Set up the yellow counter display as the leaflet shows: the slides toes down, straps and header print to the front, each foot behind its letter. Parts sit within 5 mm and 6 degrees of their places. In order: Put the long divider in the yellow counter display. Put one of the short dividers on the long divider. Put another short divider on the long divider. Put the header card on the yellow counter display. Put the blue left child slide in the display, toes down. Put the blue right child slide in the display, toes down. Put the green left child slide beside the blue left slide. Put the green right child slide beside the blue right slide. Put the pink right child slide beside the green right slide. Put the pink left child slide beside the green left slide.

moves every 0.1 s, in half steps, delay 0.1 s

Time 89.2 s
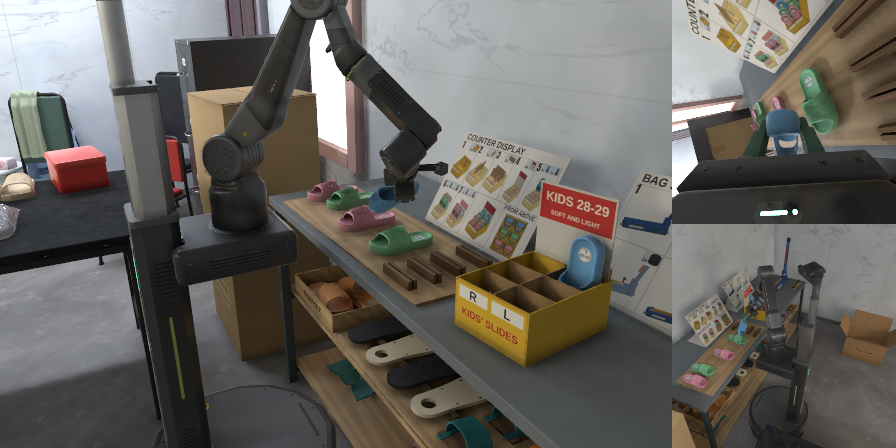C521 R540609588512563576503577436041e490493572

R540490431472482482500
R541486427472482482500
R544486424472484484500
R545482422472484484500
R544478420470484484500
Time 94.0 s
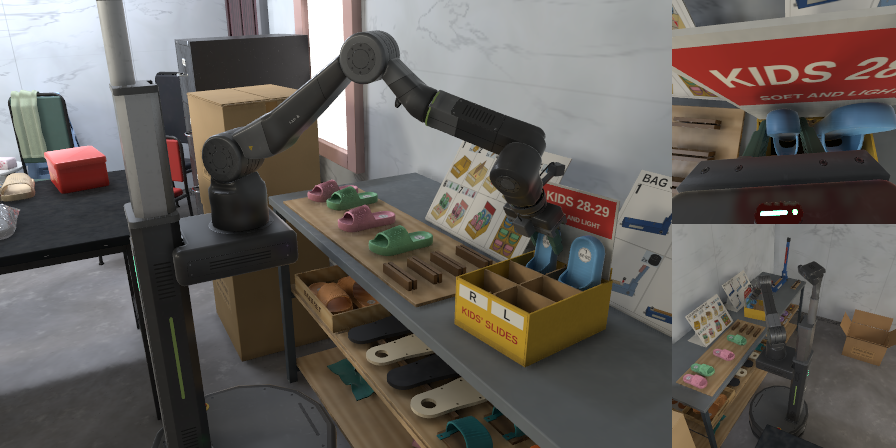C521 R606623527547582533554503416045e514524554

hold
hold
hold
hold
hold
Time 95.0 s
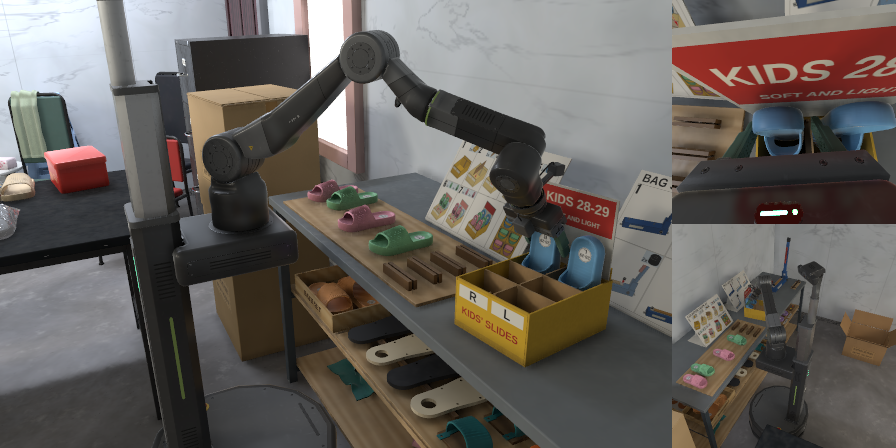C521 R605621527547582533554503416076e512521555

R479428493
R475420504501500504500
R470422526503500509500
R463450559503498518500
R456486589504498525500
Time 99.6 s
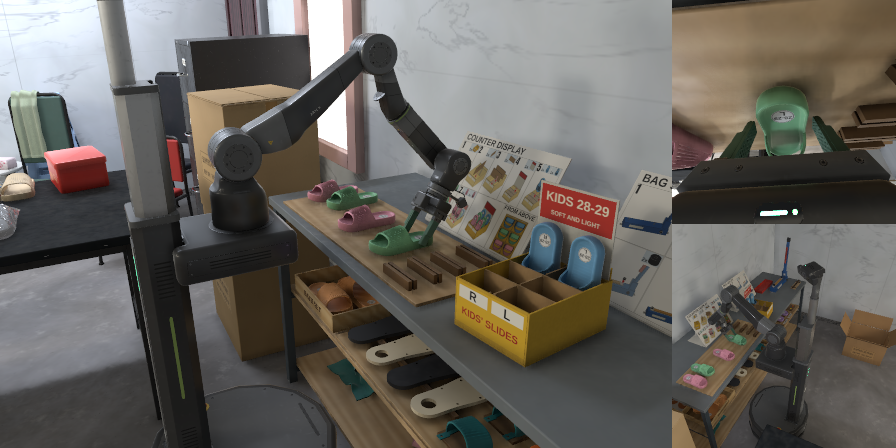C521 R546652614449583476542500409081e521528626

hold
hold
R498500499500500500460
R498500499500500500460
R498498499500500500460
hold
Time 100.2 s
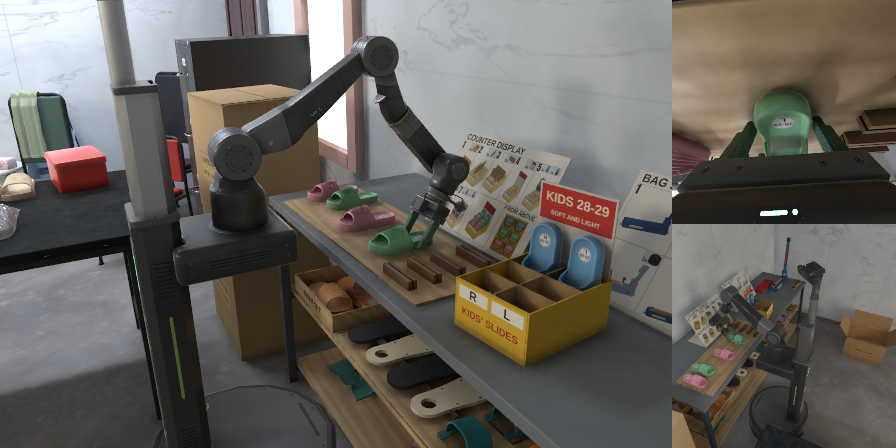C521 R545654614449583476542500409075e522529626

R498498499500500500472
hold
hold
hold
hold
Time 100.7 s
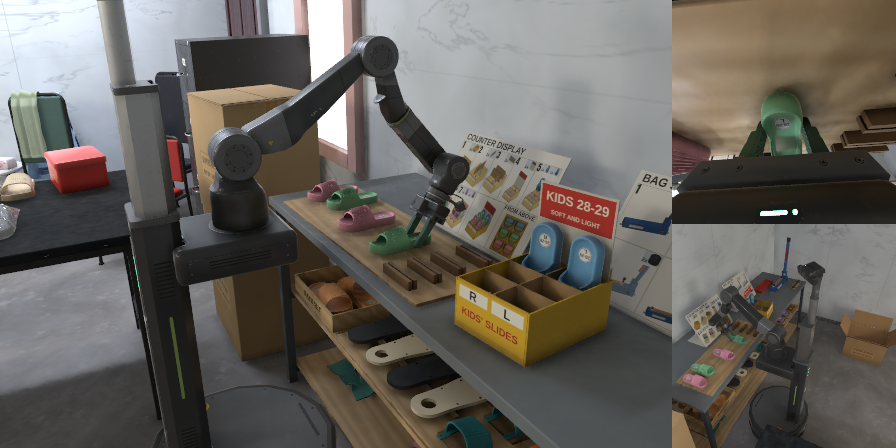C521 R545654614449583476542500409045e522529626

hold
hold
R500476500500500500494
R500450500
R498434493504500499500
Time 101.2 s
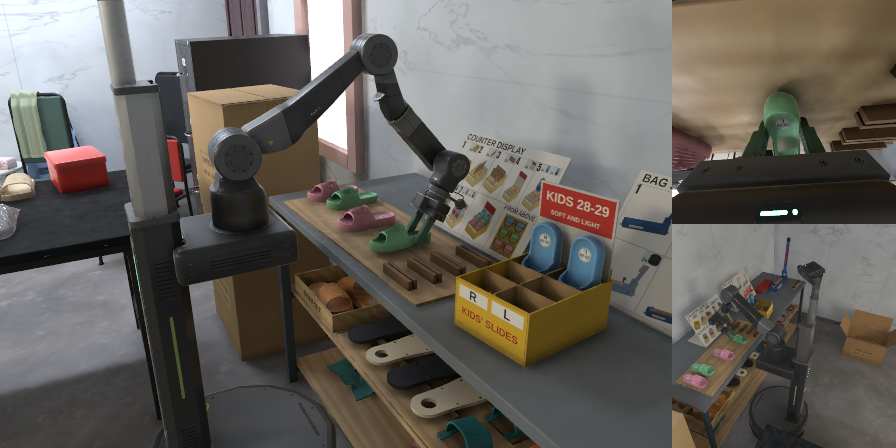C521 R545649614450583476542500409042e520525626

R499428483509502499500
R504424463516504495500
R506424445526506492500
R505428434529508489500
R507434429530508485500
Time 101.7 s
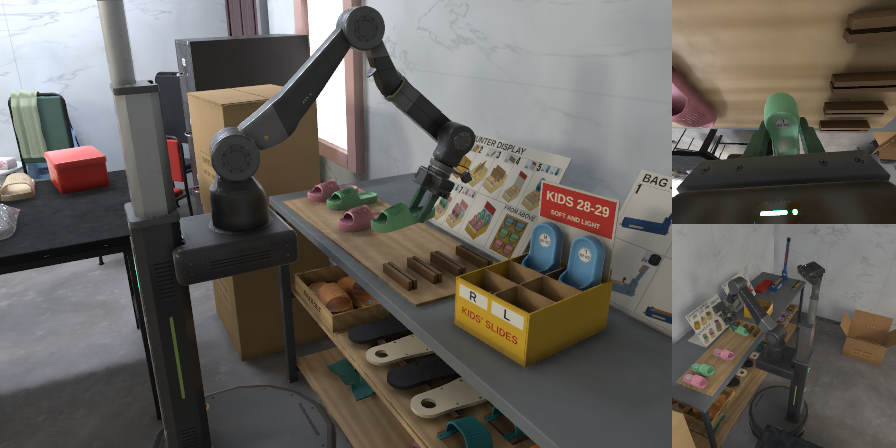C521 R546629602455589495539514409041e510508610

R508438427529508482500
R510442425528506480500
R513446422525506477500
R517448417523506474500
R522452415520504471500
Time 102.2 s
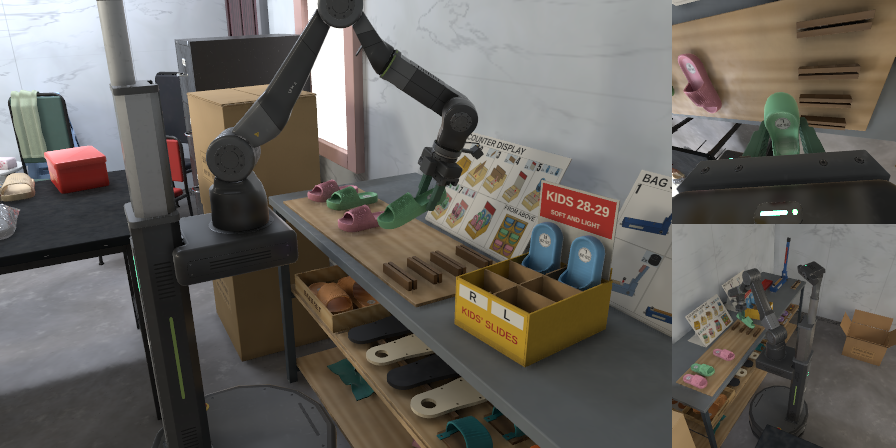C521 R550613581475594521538530413041e499496590

R527456412516504470500
R532460410512504470500
R535464408508504469500
R535470406506504470500
R534472404505502472500
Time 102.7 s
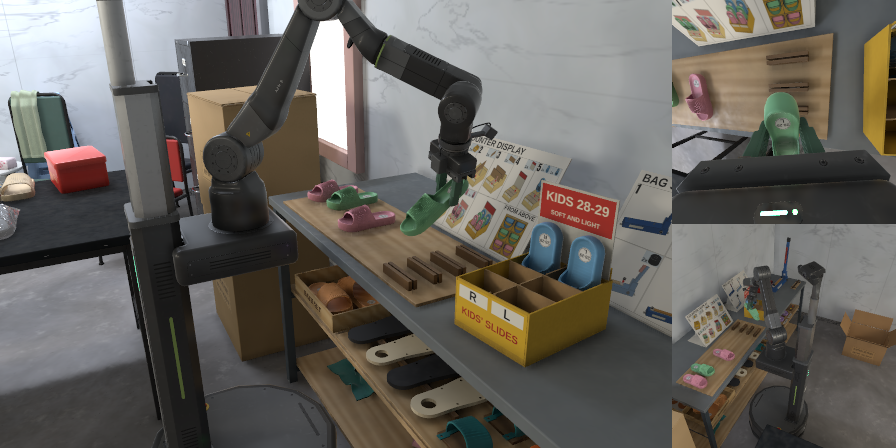C521 R559604558501595532543529415041e493494577

R532474403503502472500
R528476402499504472500
R525476399496504473500
R523478398496502473500
R520480397496504475500
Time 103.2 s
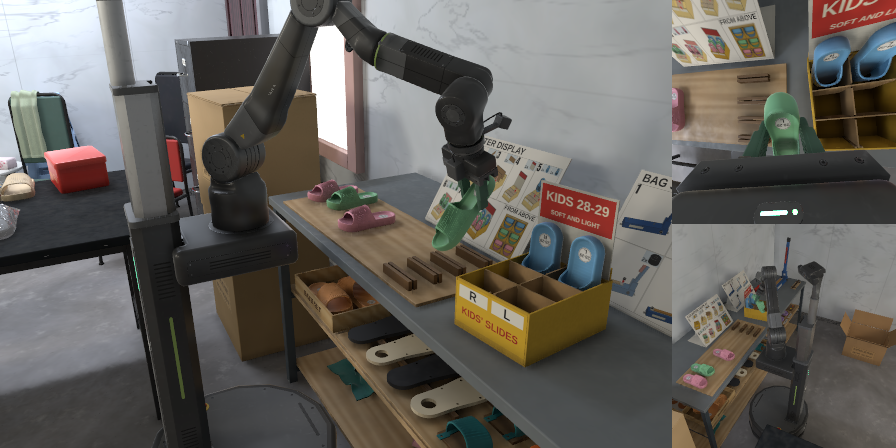C521 R568597527528590533548516414041e490497561

R516480396493504477500
R511484398491504476500
R506486405492504478500
R504492423493502483500
R505498447494502487500
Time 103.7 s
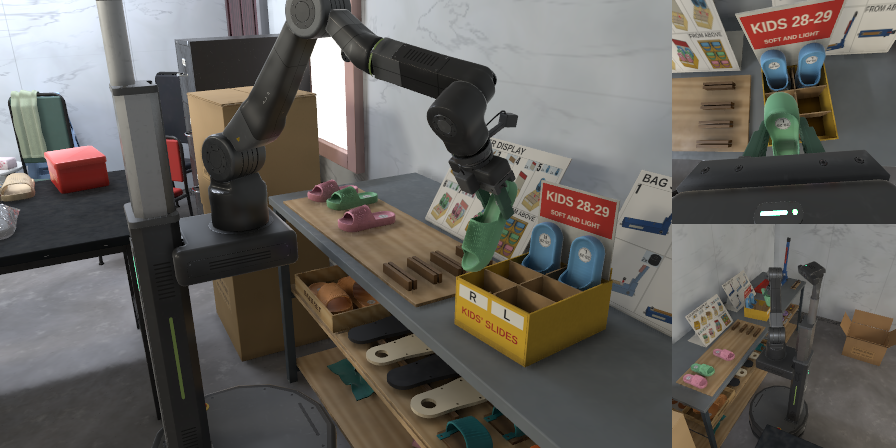C521 R572594500547585526547501412041e489502549

R502500475
hold
hold
hold
hold
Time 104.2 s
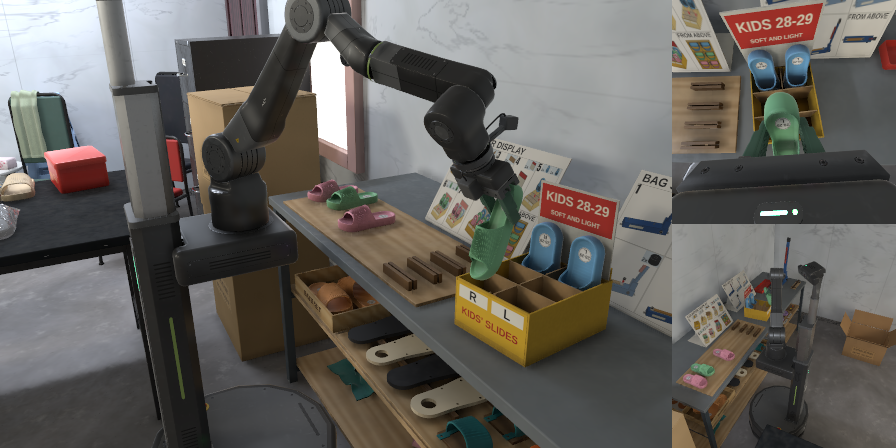C521 R572594497549584524546499411041e489503547

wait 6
R515496501504500493500
R535496497509500484500
R553496492514500477500
R562494491516500472500
R570494494516500472500
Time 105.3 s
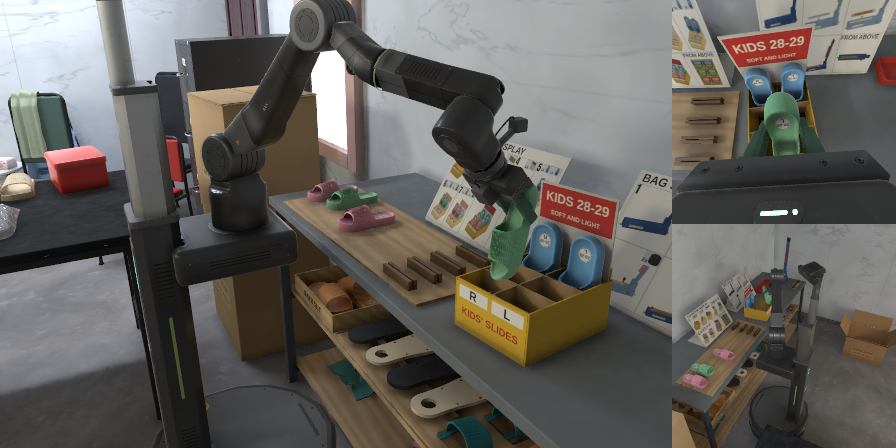C521 R583593495561573532547500411041e492510541

R573496501513500473500
R571508513511500480500
R560520522506500487500
R536536518
R515548507
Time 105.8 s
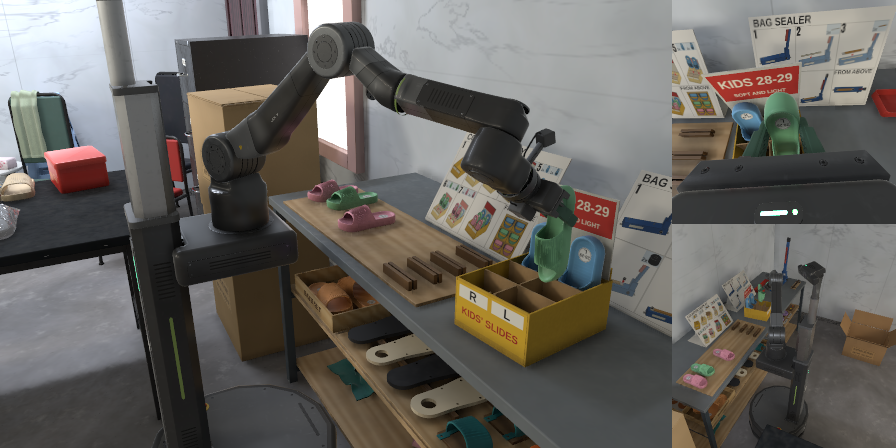C521 R600598498571560537547500412041e500521538

R501554503501500498500
R499554502
R499554504
R501554504
R501552504498500499500
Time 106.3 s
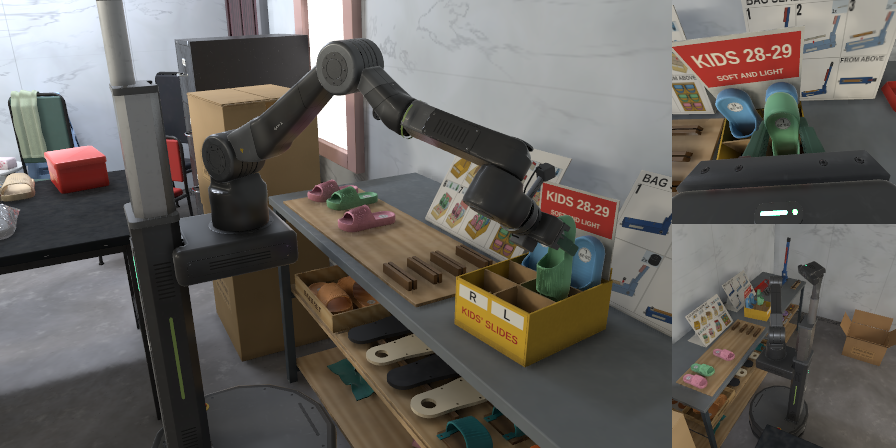C521 R601614498571559538547500412041e504528534

R500548506
R499542508496500499500
R498536506
R498526506498500499500
R499516504
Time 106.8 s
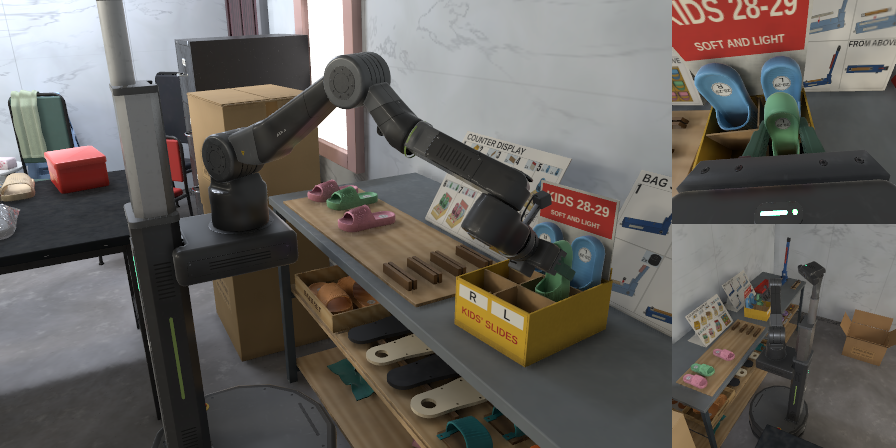C521 R602625499572559537547497412041e507534533

R497506501
R497504501
hold
hold
R497504501498500499536
hold
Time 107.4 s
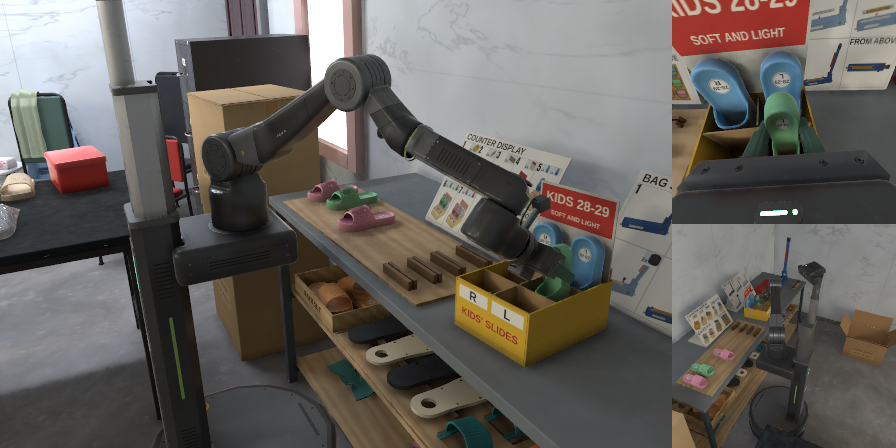C521 R602626499572559536547497412041e507534533

hold
hold
hold
R499496504500500500500
hold
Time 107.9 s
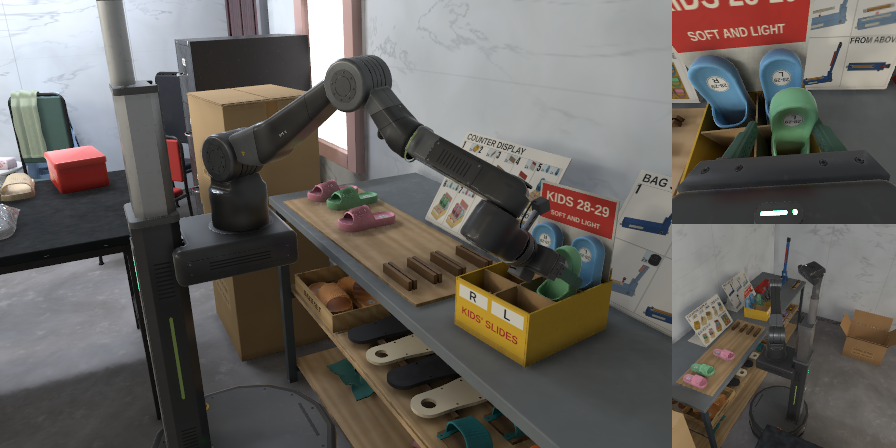C521 R602627499572559536547497412077e507535533

R497498501
hold
hold
hold
R489480494
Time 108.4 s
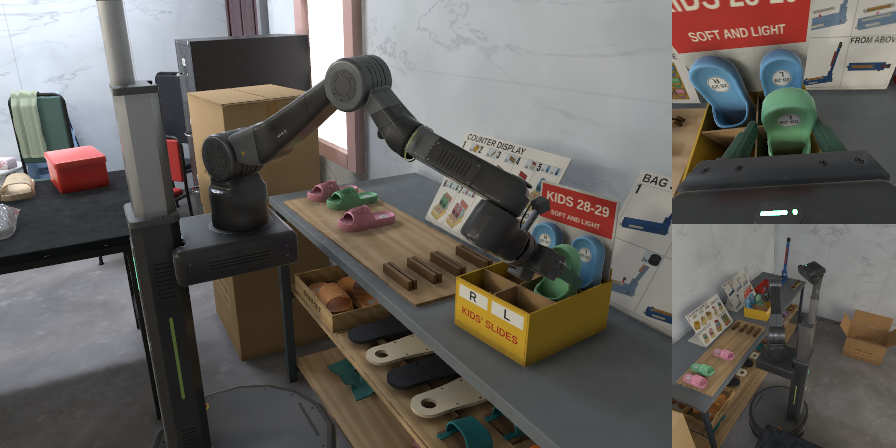C521 R602626499572559536547497412077e507534533

R480460489
R473440487
R472430491
R475422513503498503500
R482422542506494508500
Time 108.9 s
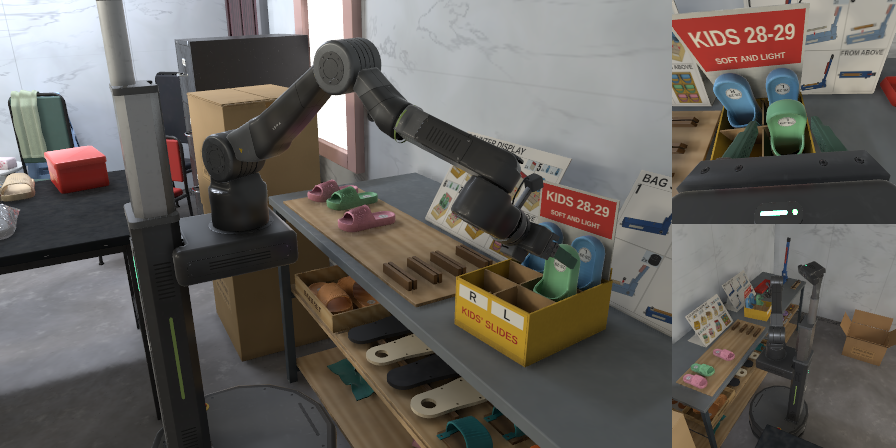C521 R596613497572559536547497412077e502526534

R487438576508492513500
R489458597509492516500
R491474609511490518500
R489482610511490518500
R486490611510490520500
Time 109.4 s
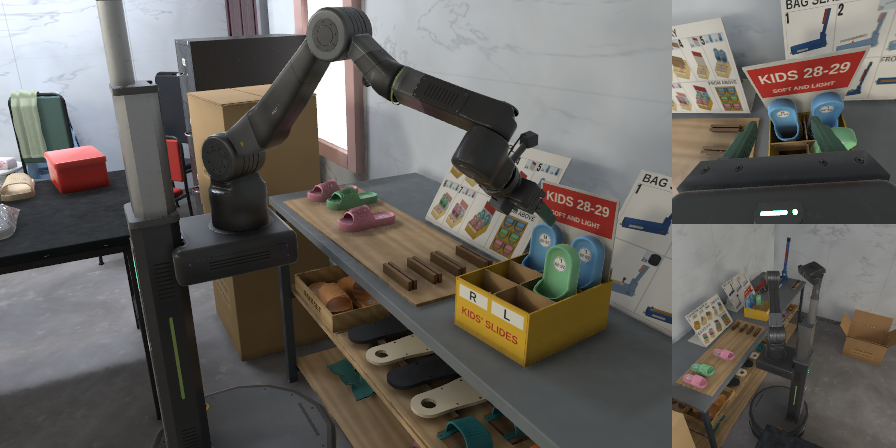C521 R593600524559565548553514416077e499510549

R482494612510490520500
R478500611508490520500
R474502609508490522500
R472502611507490523500
R468504609505490523500
